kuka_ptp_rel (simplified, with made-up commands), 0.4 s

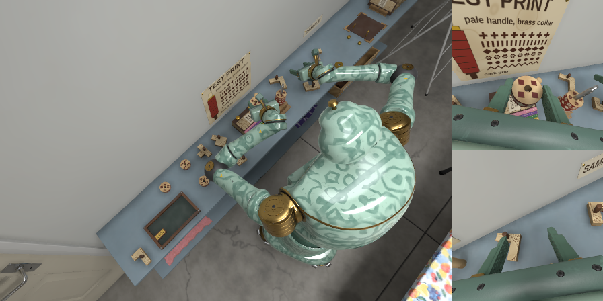R joints 69 65 -72 117 45 -73 -88, 589 -331 129, 79 -10 -61, -12 -99 0, 67. L joints 73 16 -71 123 57 -121 -71, 516 -13 217, 81 -21 -54, -25 -97 -1, 48. Torso joints 279. Base. Camera 29 382 1182, 36 -15 -92, -57 -82 -9

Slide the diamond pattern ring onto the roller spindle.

R: PTP_REL {A1 0.01, A2 -0.03, A3 0.00, A4 0.00, A5 0.01, A6 -0.05, A7 0.01}
L: PTP_REL {A1 5.69, A2 -12.23, A3 -1.91, A4 -13.49, A5 -1.69, A6 11.05, A7 -9.44}
L: GRIP(42.4)
